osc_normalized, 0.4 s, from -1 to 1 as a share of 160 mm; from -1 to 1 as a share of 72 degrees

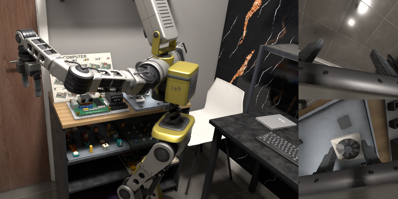R 282 -295 48, -1 1 -100, 74 67 0, 57. L 432 443 332, 0 0 -100, -92 38 0, 110. Base. Camera -401 1226 798, 34 -84 -41, -91 -40 7

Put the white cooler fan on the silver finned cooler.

[0.315, 0.242, 0.327, -0.003, 0.000, 0.025, 0.14, 0.000, 0.000, 0.000, 0.000, 0.000, 0.000, -1.00, 0.000, 0.000, 0.000]
